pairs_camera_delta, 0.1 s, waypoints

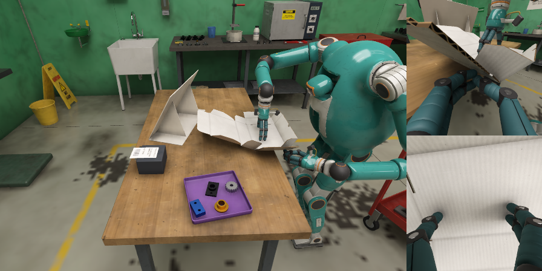R 312 -22 1282, 1 84 54, -4 54 -84, 116, tips 0 -67 145, 12 66 146, -12 66 146. L 390 83 1103, -63 -26 73, 76 -36 53, 0, tips 0 5 144, 12 -3 146, -12 -3 146. Base. Camera 1495, -2 -84 -54

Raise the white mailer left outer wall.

R: position x=+2 y=+9 z=+8 rotation rx=-0.5 ry=+0.0 rz=-0.4 grip=-15 thumb thumb_x=+0 thumb_y=+5 thumb_z=+2 index index_x=+0 index_y=-2 index_z=+2 middle middle_x=+0 middle_y=-1 middle_z=+0 | L: position x=-24 y=-19 z=+3 rotation rx=-6.1 ry=+11.9 rz=+2.3 thumb thumb_x=+0 thumb_y=-1 thumb_z=+0 index index_x=+0 index_y=+0 index_z=+0 middle middle_x=+0 middle_y=+2 middle_z=+0 | base forward=+0 left=+0 turn_left=+0.0
